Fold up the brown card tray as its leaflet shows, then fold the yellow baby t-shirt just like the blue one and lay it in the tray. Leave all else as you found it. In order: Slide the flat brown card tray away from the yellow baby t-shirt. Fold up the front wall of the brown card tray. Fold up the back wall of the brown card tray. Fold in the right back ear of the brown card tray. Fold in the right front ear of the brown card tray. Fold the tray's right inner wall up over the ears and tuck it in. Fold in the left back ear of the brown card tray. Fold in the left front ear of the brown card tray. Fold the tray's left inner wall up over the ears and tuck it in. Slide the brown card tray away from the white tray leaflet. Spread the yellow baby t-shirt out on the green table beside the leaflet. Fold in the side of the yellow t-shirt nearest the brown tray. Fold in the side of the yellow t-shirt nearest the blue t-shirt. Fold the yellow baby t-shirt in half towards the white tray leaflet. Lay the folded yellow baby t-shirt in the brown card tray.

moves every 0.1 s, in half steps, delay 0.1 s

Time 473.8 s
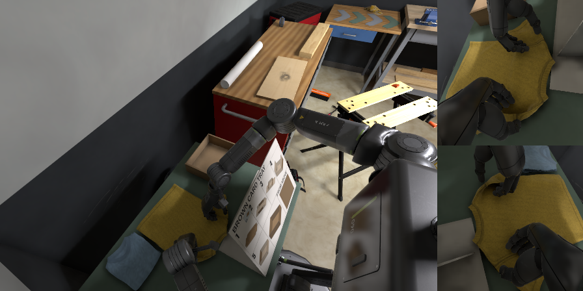C549 R497711338545589490413541473035t514522624i521572625m504572625r487572622l473574610e553618386 L474711300513596475522473406034t515478625i521428625m504428626r488428622l473426609e513668225

R503492501m500503500r500503500 Lt500503500i500498500m500498500r500498500l499498500
R502492499t501495500i500505500m500505500r500505500l500505500 L502494499t500506500i500494500m500494500r500495500l499494500
R502494499e497488499 L502494499t500504500i500496500
Re496492498 Ll500497500
hold
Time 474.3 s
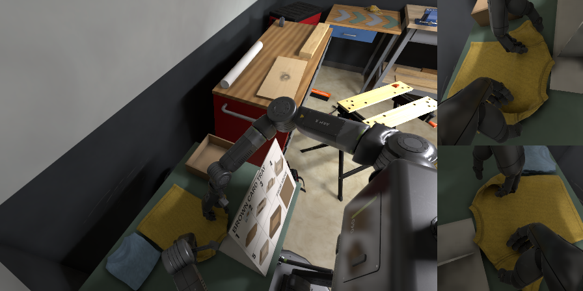C549 R497710338545589490413541473046t515517624i521577625m504578625r487578622l473580610e553616386 L474710300513596476522473406046t515484625i521423625m504422626r488422622l472420609e512668224

R502498499t500499500
hold
R501492502 L500492500
R498480508501494502500 L497474499503498501500
R495468515502488503500 L493458500505496501500
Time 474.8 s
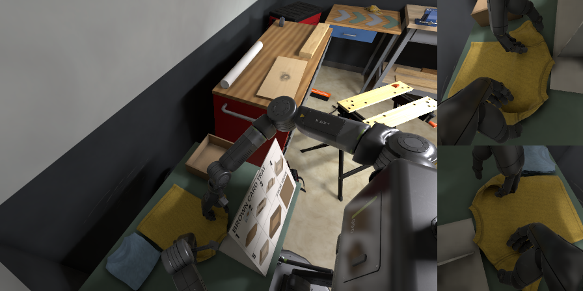C549 R496708339544589491413540471047t515516624i521578625m504578625r487578622l473580610e553615387 L473708300513596476523474406047t515484625i521422625m504422626r488422622l472420609e512667224

R494462518501486506500 L493450500508496502500
R494462520500484507500 L491446501509496504500
R493468527499476510500t500501500i500499500m500499500r500499500l500499500 L489436505511494507500
R495472531498470513500i500500501m501500500 L486424508513492511500
R495474534498468513500t500507500i500497500m500499500 L486418511516490511500
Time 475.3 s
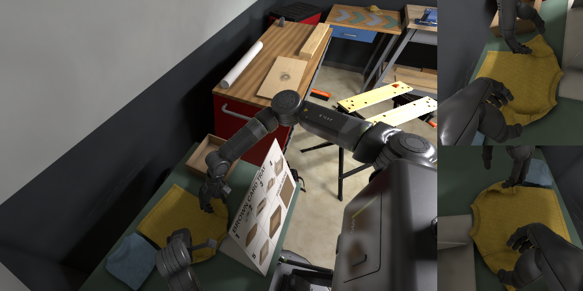C549 R494700346538593499417533455046t515516624i521577625m504577625r487578622l473579610e557613391 L470692301509599487529485406047t515484625i521422625m504422626r488422622l472420609e510665222

R496474533498468513500t500502500i500498500m500498500r500498500l500499500 L487420510516490511500
R497476534499468514500t500506499i500496499l500498500 L485420509516490511500
R497478530498474513500t500498500i500499500 L486430508513490511500
R499486517500484507500 L494458506
R500494504499494503500 Le500504507
